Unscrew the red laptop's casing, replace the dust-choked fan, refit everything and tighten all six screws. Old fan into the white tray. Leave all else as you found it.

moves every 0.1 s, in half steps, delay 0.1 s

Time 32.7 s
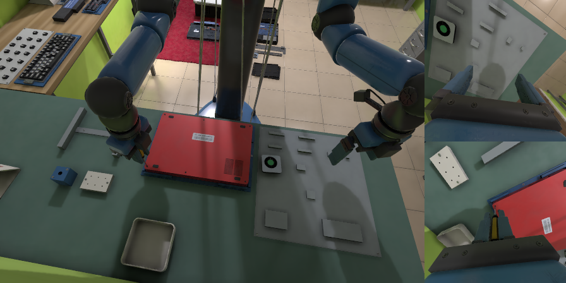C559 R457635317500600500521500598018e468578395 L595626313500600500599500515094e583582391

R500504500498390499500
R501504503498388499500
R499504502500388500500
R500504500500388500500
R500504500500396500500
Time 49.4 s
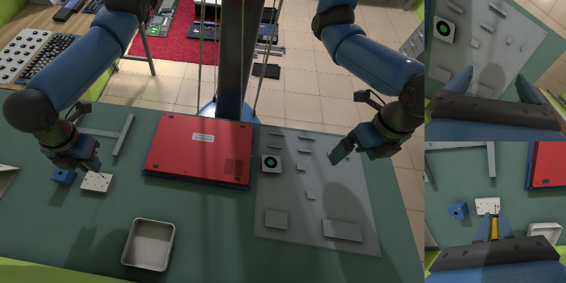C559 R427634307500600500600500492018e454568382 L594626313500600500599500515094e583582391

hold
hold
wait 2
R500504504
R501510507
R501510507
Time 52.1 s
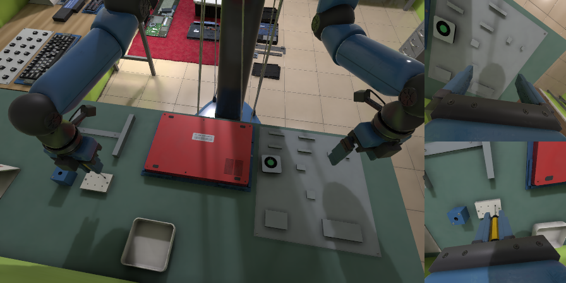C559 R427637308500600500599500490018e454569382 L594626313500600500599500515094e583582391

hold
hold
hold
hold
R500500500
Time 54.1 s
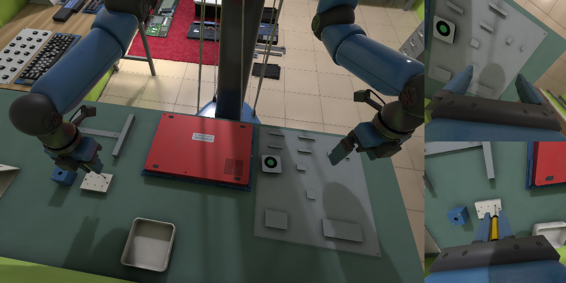C559 R427637308500600500599500490018e454569383 L594626313500600500599500515094e583582391

R500496500
hold
hold
R500500500
R500502500
R500504500
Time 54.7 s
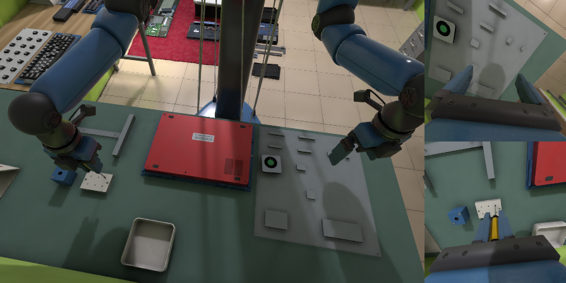C559 R427637308500600500599500490018e454569383 L594626313500600500599500515094e583582391

hold
R500502500
hold
hold
R500500500
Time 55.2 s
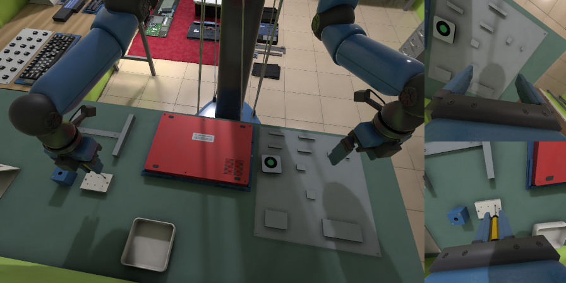C559 R427637308500600500599500490018e454568382 L595626313500600500599500515094e583582391

R500498500
R500494500
R500492500
R499490502
R499488502
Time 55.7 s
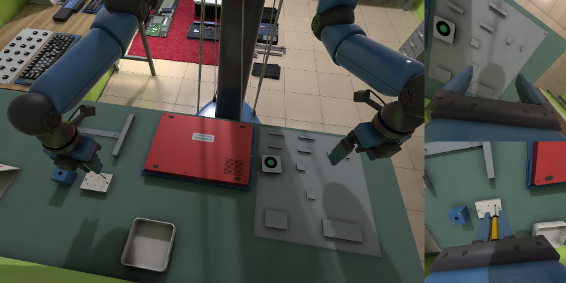C559 R427636308500600500599500490018e454569382 L594626313500600500599500515094e583582391

hold
hold
hold
R500494496
R501492492
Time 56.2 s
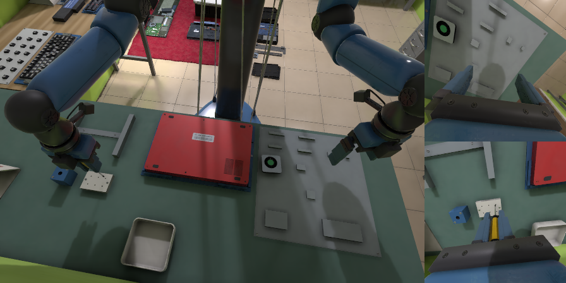C559 R427635308500600500599500490018e454569382 L594626313500600500599500515094e583582391

R502494494
hold
hold
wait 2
R499504504
R500508506
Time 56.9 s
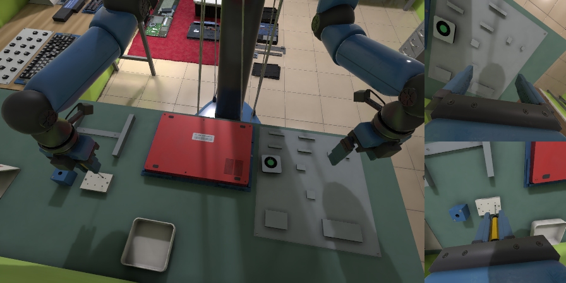C559 R427634307500600500599500490018e454568382 L594626313500600500599500515094e583582391

R500510504
R501508503
R499506502
R500504500
R500502500
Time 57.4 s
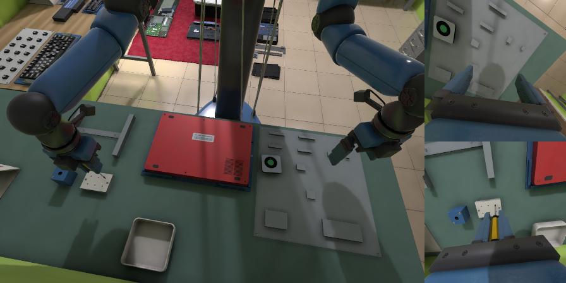C559 R427636308500600501599500490018e454568382 L594626313500600500599500515094e583582391

R500502500
R500504500
hold
hold
hold
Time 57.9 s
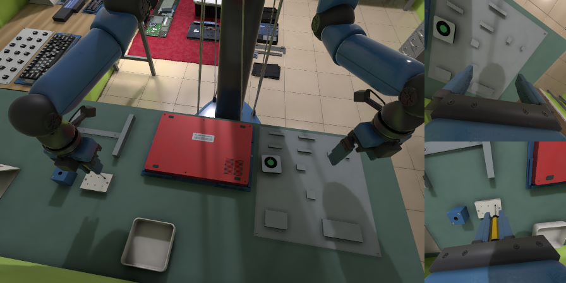C559 R427637308500600500599500490018e454568382 L595626313500600500599500515094e583582391

hold
hold
R499496502
hold
R500496500
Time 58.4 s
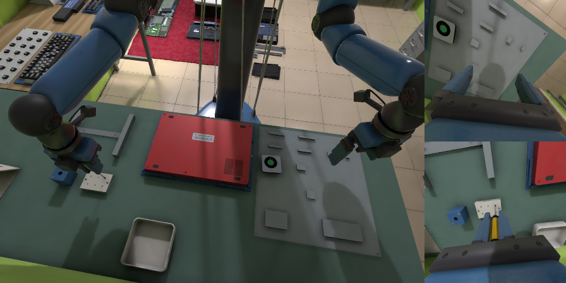C559 R427637308500600500599500490018e454569382 L594626313500600500599500515094e583582391

hold
R500498500
R499500502
R499502502
R500502500
R500502500
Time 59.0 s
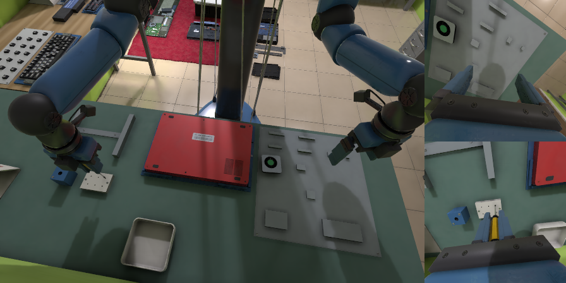C559 R427637308500600500599500490018e454569382 L594626313500600500599500515094e583582391

hold
hold
hold
R502496501
hold
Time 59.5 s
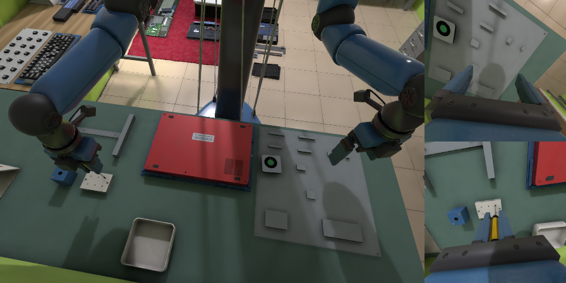C559 R427637308500600500599500490018e454569383 L594626313500600500599500515094e583582391

R500496500
hold
R501498498
R503500499
R502502501
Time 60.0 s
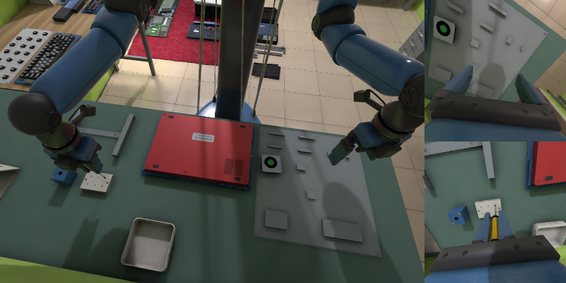C559 R427636308500600500599500490018e454569382 L594626313500600500599500515094e583582391

R500504500
R500504500
hold
hold
R499498502
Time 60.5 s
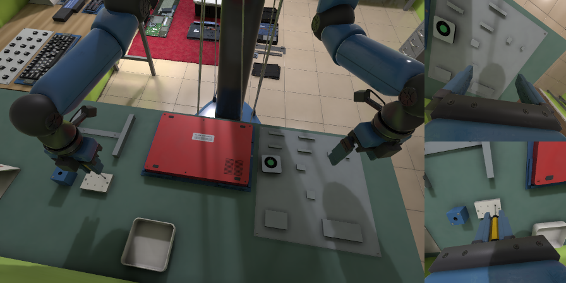C559 R427637308500600500599500490018e454568382 L594626313500600500599500515094e583582391

R499496502
hold
R500496500
hold
hold
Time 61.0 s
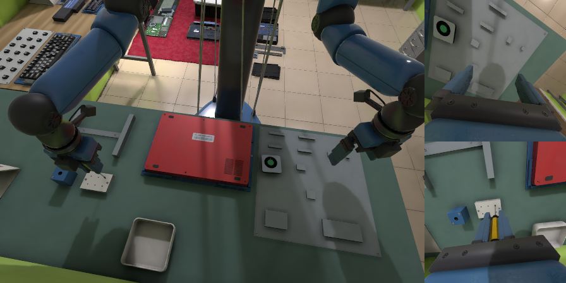C559 R427636308500600500599500490018e454569382 L594626313500600500599500515094e583582391

R499502502
hold
R500502500
R500502500
R500502500
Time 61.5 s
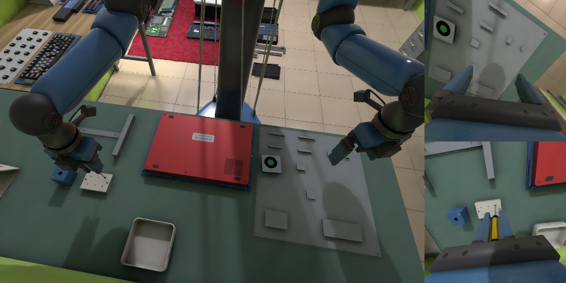C559 R427637308500600500599500490018e454569382 L594626313500600500599500515094e583582391

hold
hold
R500500500
R500496500
R500494500
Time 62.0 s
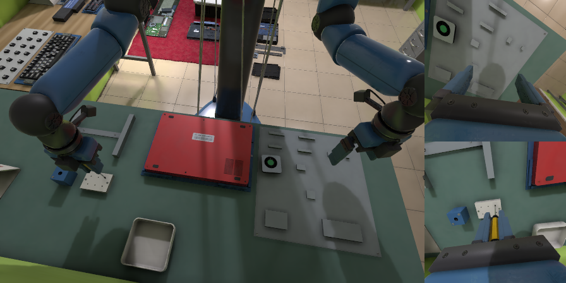C559 R427637308500600500599500490018e454569382 L594626313500600500599500515094e583582391

R500492500
R500490500
R499490502
R499492502
hold
